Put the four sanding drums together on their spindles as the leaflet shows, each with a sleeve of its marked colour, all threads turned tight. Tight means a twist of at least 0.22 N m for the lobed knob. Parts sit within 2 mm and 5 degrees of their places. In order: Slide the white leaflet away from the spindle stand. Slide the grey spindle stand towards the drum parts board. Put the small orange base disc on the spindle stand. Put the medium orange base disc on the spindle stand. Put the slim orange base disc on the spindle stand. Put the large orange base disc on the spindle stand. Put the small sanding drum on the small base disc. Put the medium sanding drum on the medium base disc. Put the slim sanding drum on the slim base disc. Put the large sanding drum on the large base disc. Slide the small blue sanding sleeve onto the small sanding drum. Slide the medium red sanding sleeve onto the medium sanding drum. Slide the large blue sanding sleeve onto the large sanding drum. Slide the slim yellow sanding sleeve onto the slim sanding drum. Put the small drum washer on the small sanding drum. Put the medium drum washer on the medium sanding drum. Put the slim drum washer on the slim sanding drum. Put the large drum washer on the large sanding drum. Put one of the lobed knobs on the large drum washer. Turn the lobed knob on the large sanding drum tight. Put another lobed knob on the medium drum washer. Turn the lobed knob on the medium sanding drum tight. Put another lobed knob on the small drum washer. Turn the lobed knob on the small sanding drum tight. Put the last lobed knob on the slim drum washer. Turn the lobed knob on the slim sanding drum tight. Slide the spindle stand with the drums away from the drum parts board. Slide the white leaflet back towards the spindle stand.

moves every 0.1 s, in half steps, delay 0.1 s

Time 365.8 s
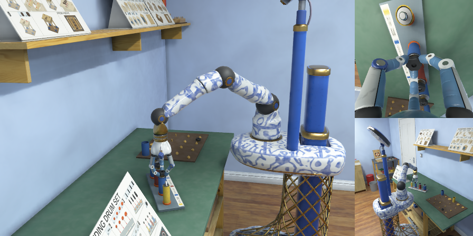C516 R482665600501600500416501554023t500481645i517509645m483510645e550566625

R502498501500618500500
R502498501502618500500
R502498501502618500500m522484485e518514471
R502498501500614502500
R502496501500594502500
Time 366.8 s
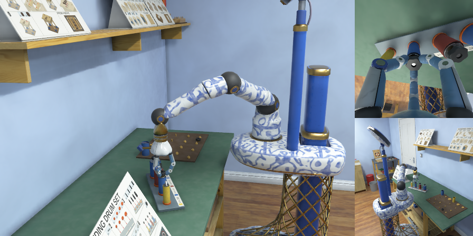C516 R482665600500600501549499587023t500480646i517509645m483510645e555570616

Rt500505498i494496497m506496497
Rt500499500i501500500m499500500
Rt500499500i501501500m499501500
Rt500499500i501501500m499501500
R500498502500494500500t500498500i501501500m498501500
R500498502500476500500t500495500i503502500m496502500
R500500500500452500500t500495500i504503500m495502500
R500500500500420500500
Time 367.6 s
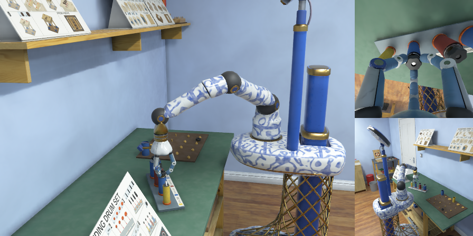C516 R482665600500600501542499591031t500476646i520511646m480512646e555569616

R500498500500396500500t500498500m497502500
R500498502500384500500
R500500500500382500500m499501501
R500500500500382500500e490494517
R500498500500382500500i501500500
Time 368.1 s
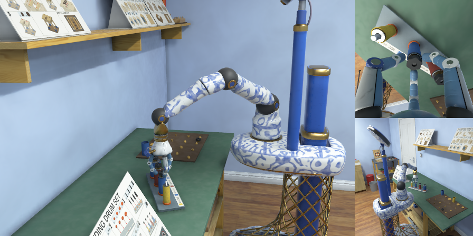C516 R482665600500600501453500588040t500472646i524514646m475514646e552566622

R500500500500382500500
R498498500500382500500
R498498500500382500500
R500498500500382500500
R500500502500382500500
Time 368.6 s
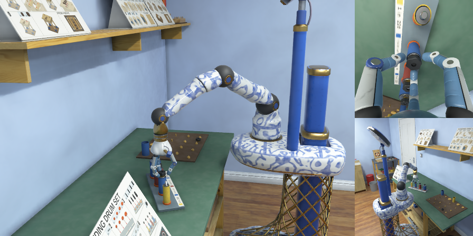C516 R482665600500600500400500499041t500472646i525514646m475514647e549565628

R500500502502382500500
R500500500502384500500
R500500500500384500500
R500500500500382498500
R500500500500382498500
